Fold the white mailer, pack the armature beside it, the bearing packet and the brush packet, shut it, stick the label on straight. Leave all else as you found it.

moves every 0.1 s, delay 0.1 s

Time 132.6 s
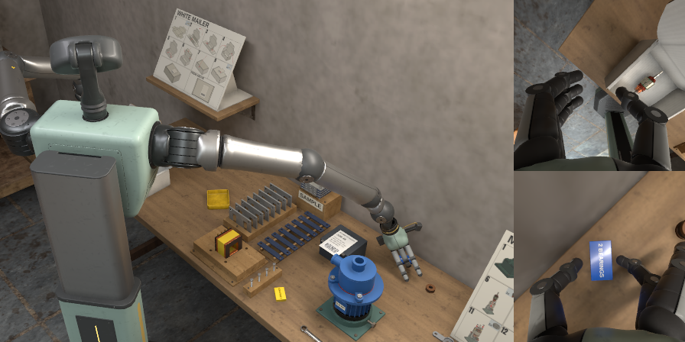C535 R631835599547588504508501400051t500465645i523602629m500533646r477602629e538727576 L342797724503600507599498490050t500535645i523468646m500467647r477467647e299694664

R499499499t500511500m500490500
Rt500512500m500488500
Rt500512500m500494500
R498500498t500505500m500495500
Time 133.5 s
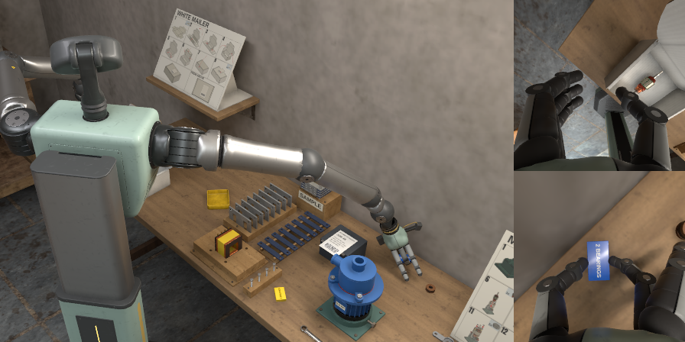C535 R631835599547588504508501400030t500474645i523600631m500521646r477601631e538726576 L342797724503600507599498490050t500535645i523468646m500467647r477467647e299694664

R483499498499500508500i500494505r500494505
R480499498499500509500i500493505r500494505
R479499499499500511500i500493505r500493505
R479499498499500513500t500508498m500487496
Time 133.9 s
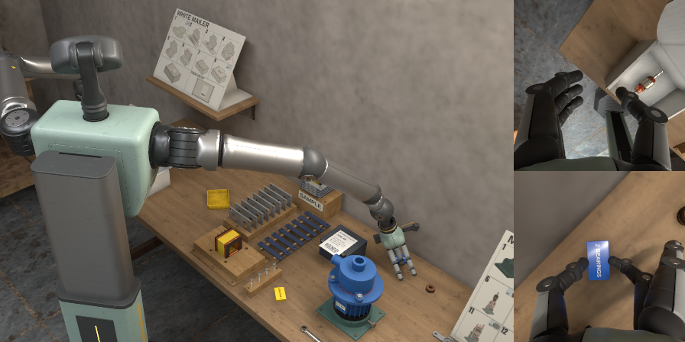C535 R626835599540592503508500400029t500475644i523594636m500521646r477595636e538723575 L342797724503600507599498490050t500535645i523468646m500467647r477467647e299694664

R481500499499500514500t500510498i500495503m500486496
R482500498499500514500i500497502m500486495r500498501
R482499498499500514500r500498501
R482499498499500514500i500498501r500498501
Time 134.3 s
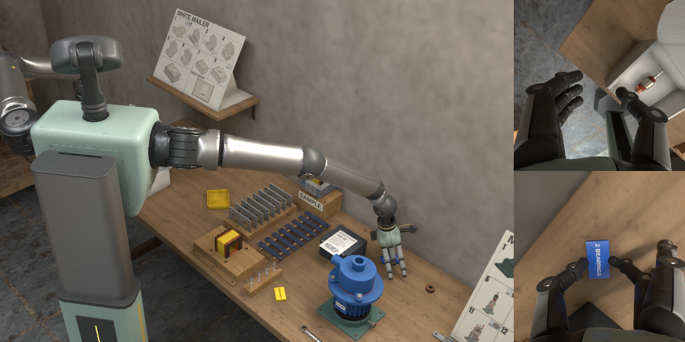C535 R617835598520598502508500400029t500475645i523587641m500521646r477589640e538725578 L342797724503600507599498490050t500535645i523468646m500467647r477467647e299694664

R484500499499500512500i500499500r500497502
R487499500499500510500i500499500r500496502
R491499499i500498501
R495499499500499502500i500496502r500498501
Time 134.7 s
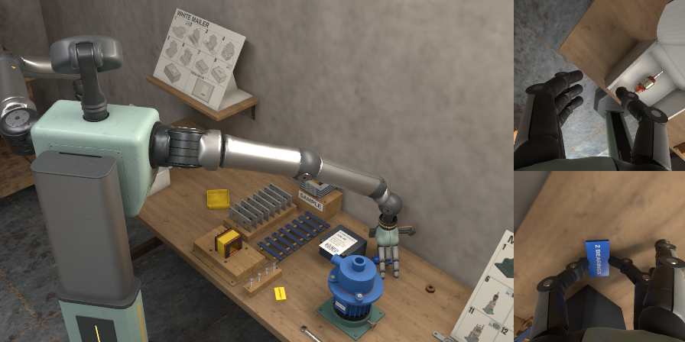C535 R611835597502600500507500400029t500475645i523585642m500521646r477586642e535732584 L342797724503600507599498490050t500535645i523468646m500467647r477467647e299694664

R497499499r500498501
hold
Ri500497501
Ri500500499r500501499
Ri500494503r500494503
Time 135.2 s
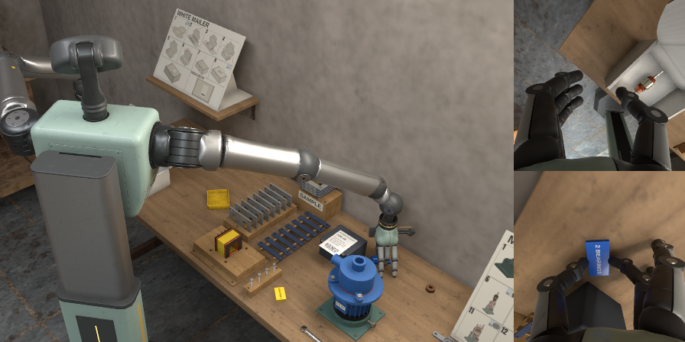C535 R610835597500600500508500400029t500475645i523580644m500521646r477582644e535732585 L342797724503600507599498490050t500535645i523468646m500467647r477467647e299694664

Ri500494503
Rr500494503
Ri500493503r500493503
Ri500493503r500493503
Ri500493502r500493503
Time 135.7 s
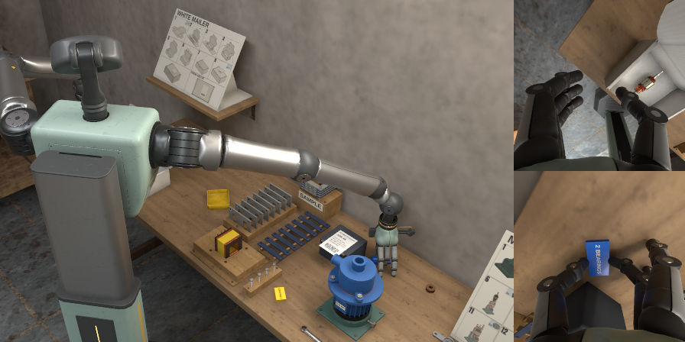C535 R610835597500600500508500400029t500475645i523574647m500521646r477576647e535732585 L342797724503600507599498490050t500535645i523468646m500467647r477467647e299694664

Ri500493502r500493502
Ri500493502r500493502
hold
hold
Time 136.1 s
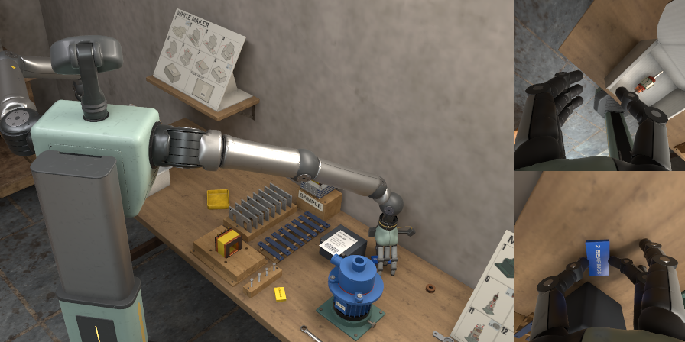C535 R610835597500600500508500400029t500475645i523565650m500521646r477567650e535732585 L342797724503600507599498490050t500535645i523468646m500467647r477467647e299694664

R498497499
R498495499
R499494499
R498494499
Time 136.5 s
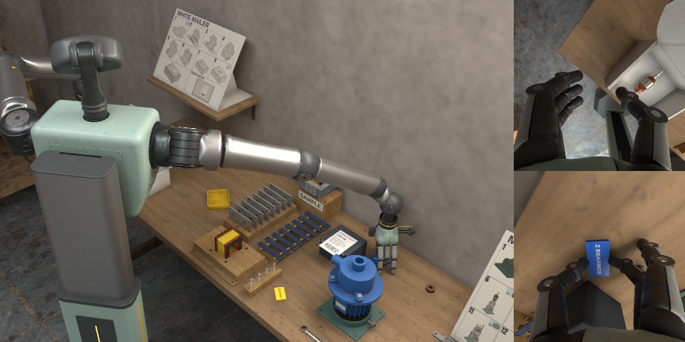C535 R610834597500600500508500400028t500475645i523563651m500521646r477565650e535731584 L342797724503600506599498490050t500535645i523468646m500467647r477467647e299694664

R498495499
hold
hold
hold
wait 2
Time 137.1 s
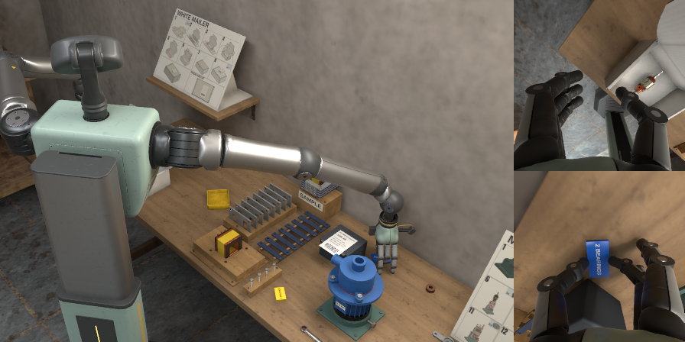C535 R610833597500600500508500400028t500475645i523563651m500521646r477565650e536730584 L342797724503600507599498490050t500535645i523468646m500467647r477467647e299694664

hold
Ri500502499r500502499
Ri500493502r500493502
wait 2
Ri500493501r500493501
Ri500493501r500493501
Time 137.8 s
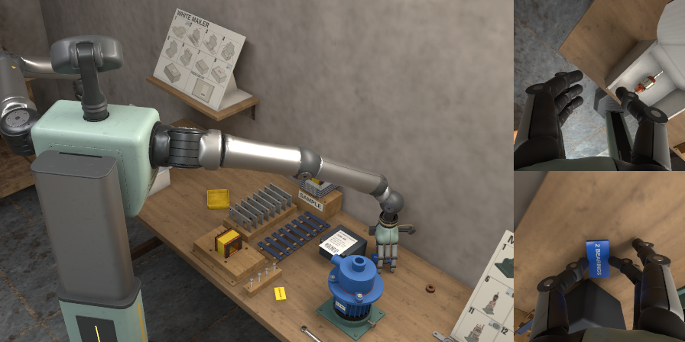C535 R610833597500600500508500400028t500475645i523557652m500521646r477559652e536730584 L342797724503600507599498490050t500535645i523468646m500467647r477467647e299694664

Ri500493501r500493501
Ri500493501r500493501
hold
hold
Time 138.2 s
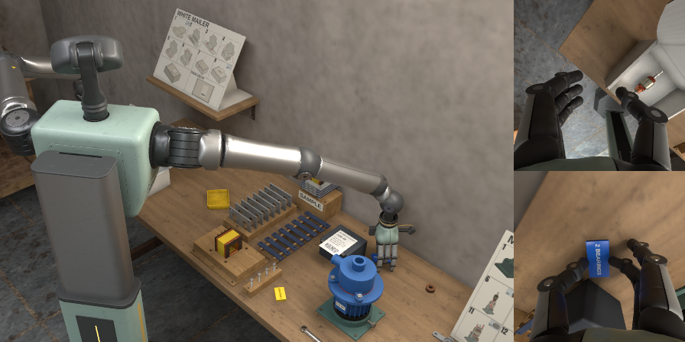C535 R610833597500600500508500400028t500475645i523550653m500521646r477552653e536730584 L342797724503600507599498490050t500535645i523468646m500467647r477467647e299694664

R497483497
R495466495500501500500e508471489
R490454493e509465478
R483450495
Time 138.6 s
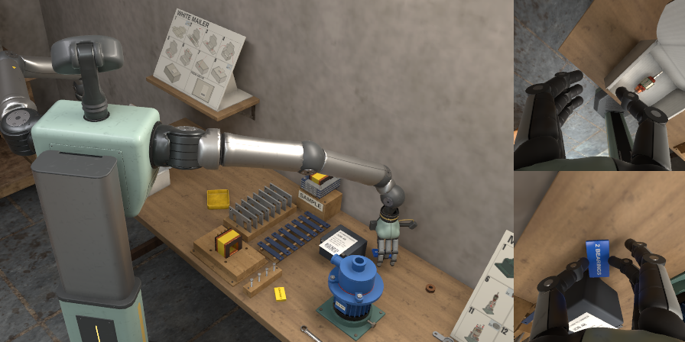C535 R610824596501600500507500400025t500476645i523547654m500519645r477549653e538723581 L343797724503600506599498490050t500535645i523468646m500467647r477467647e299694664

R472454498500501501500i500493500r500493500
R462462503500503502500
R454471508500504501500i500493500r500493500
R447480513499505501500i500494500r500493500e492496460
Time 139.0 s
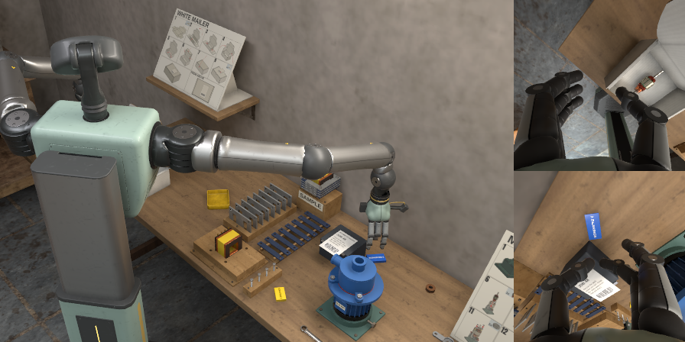C535 R597805596500600501504501400006t500484643i523541654m500507641r477543653e539711559 L342797724503600507599498490050t500535645i523468646m500467647r477467647e299694664

R444486516499507501500i500495500r500493500e493491472
R441488517500508500500i500496500r500493500e494486479 Le502501501
R441489517500507500500i500497500e495484485
R440490517500507501500r500496500e497486492
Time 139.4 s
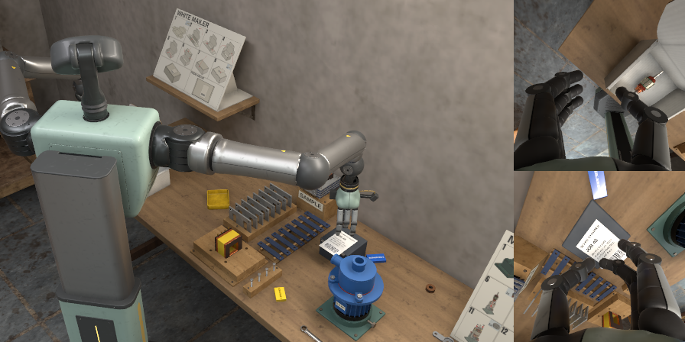C535 R573799603502600500495500400005t500484643i523536654m500507641r477536653e536708543 L342797724503600506599498490050t500535645i523468646m500467647r477467647e299694664

R440492518500508501500i500498499
R441493519500508501500r500498499
R441494522501508501500i500499499
R442496522500507501500i500498499
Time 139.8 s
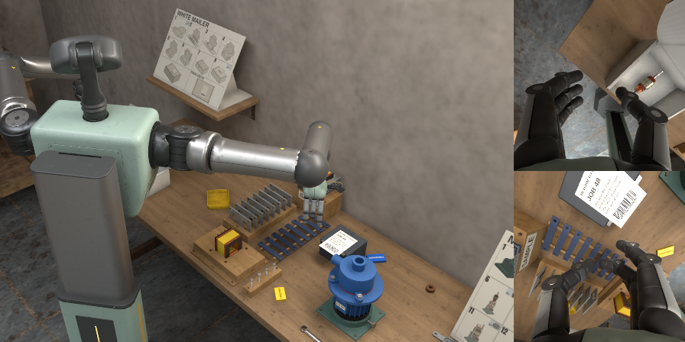C535 R547796611501600500483500401005t500484643i523534653m500507641r477533653e535704541 L342797724503600507599498490050t500535645i523468646m500467647r477467647e299694664

R443497524500507501500i500497499r500498499
R443498525500507501500i500497499
R444499525500507501500i500497499r500497499
R446499523500507501500i500497499r500497499
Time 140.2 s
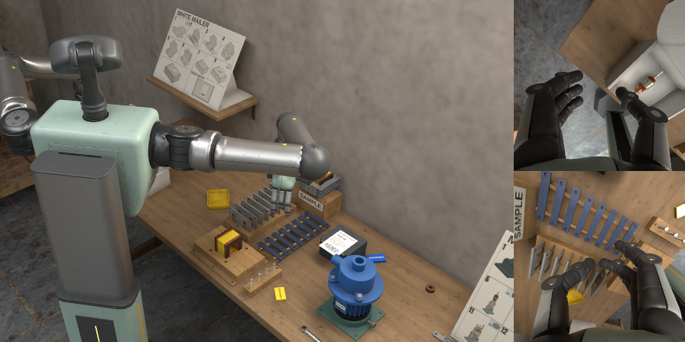C535 R522795621501600500473500404005t500484643i523531652m500507641r477531652e538706551 L342797724503600507599498490050t500535645i523468646m500467647r477467647e299694664

R464500514500505501500i500497499
R483500506i500497499r500497499
R493499502i500497499
R496499501501501500500i500497499r500498499
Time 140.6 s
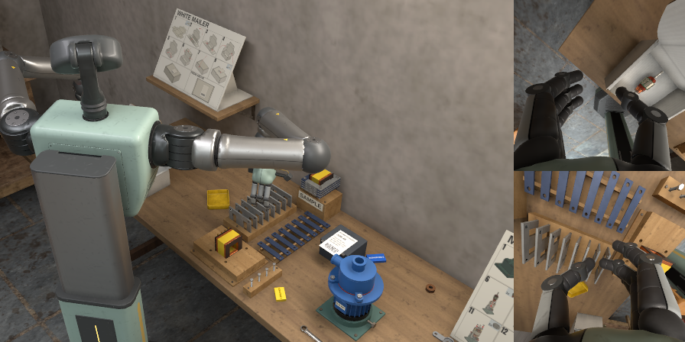C535 R509795627500600500467500406005t500484642i523528651m500507641r477528651e540709563 L342797724503600506599498490050t500535645i523468646m500467647r477467647e299694664

R496499501i500497499r500498499
R495499501500501500500r500498499
R494499502i500498499r500498499e501501508
R494499502i500498499r500498499e501501508
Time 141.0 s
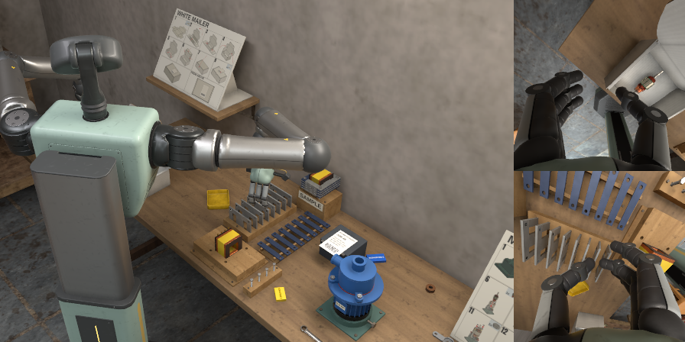C535 R507795628500600500466500406005t500484642i523525650m500507641r477525650e540709564 L342797724503600507599498490050t500535645i523468646m500467647r477467647e299694664

R495499501i500498499r500498499e501501507
R494499500500501500500i500498499r500498499e501501507
R494498501i500498499r500498499
R494499502i500498499r500498499e501501508
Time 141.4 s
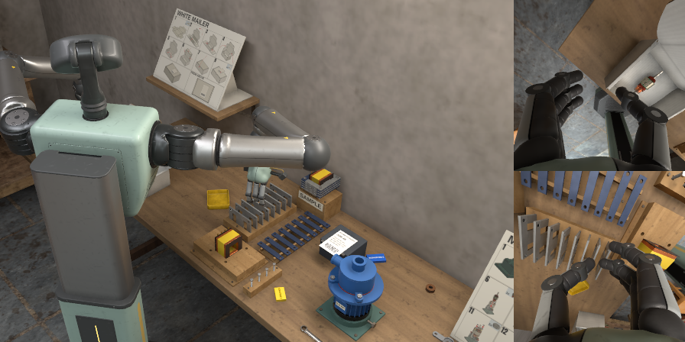C535 R505795629500600500465500406005t500484642i523523648m500507641r477523649e540709567 L342797724503600507599498490050t500535645i523468646m500467647r477467647e299694664

R494499502500501500500i500498499r500498499
R494499502i500498499r500498499
R494499501r500498499
R494499501500501500500
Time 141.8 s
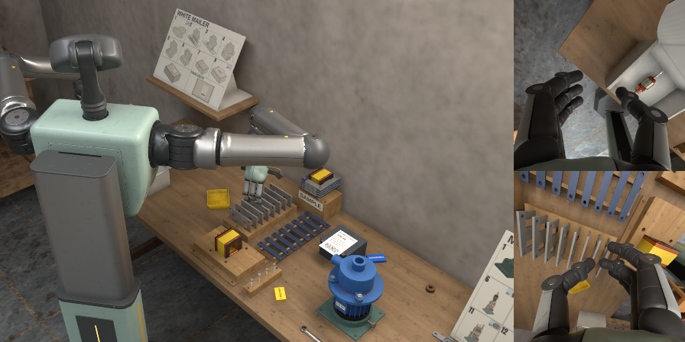C535 R503795630500600500464500407005t500484642i523521647m500507641r477521648e540710569 L342797724503600506599498490050t500535645i523468646m500467647r477467647e299694664

R494499501
R495499501
R495499501
R494499502500501500500e500483511 Le502501500
